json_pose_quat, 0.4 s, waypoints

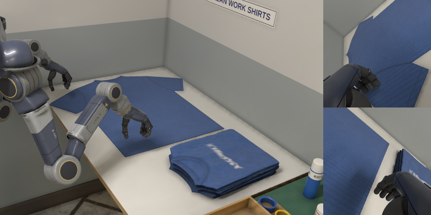R 483 -197 894, 0 0 -100, 100 -3 0, 52, tips 15 13 125, 21 80 125, 4 80 125, -12 81 122, -27 83 109. L 370 316 888, 0 0 -100, -100 0 0, 51, tips 15 -14 124, 21 -80 125, 4 -80 125, -12 -81 122, -28 -83 109. Base. Camera -146 -1288 1692, 50 73 -47, 84 -53 7
{"right": {"position": [0.483, -0.197, 0.894], "rotation": [0.000, 0.716, 0.698, 0.000], "gripper": 0.052, "thumb": [0.015, 0.013, 0.125], "index": [0.021, 0.080, 0.125], "middle": [0.004, 0.080, 0.125], "ring": [-0.012, 0.081, 0.122], "little": [-0.027, 0.083, 0.109]}, "left": {"position": [0.370, 0.316, 0.888], "rotation": [0.001, 0.707, -0.708, 0.000], "gripper": 0.051, "thumb": [0.015, -0.014, 0.124], "index": [0.021, -0.080, 0.125], "middle": [0.004, -0.080, 0.125], "ring": [-0.012, -0.081, 0.122], "little": [-0.028, -0.083, 0.109]}, "base": [0.000, 0.000, 0.000]}

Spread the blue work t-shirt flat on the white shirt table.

{"right": {"position": [0.478, -0.183, 0.874], "rotation": [0.000, 0.708, 0.706, -0.001], "thumb": [0.015, 0.014, 0.124], "little": [-0.027, 0.084, 0.109]}, "left": {"position": [0.364, 0.318, 0.873], "rotation": [0.000, 0.707, -0.707, -0.001], "gripper": 0.052, "middle": [0.004, -0.079, 0.125]}}
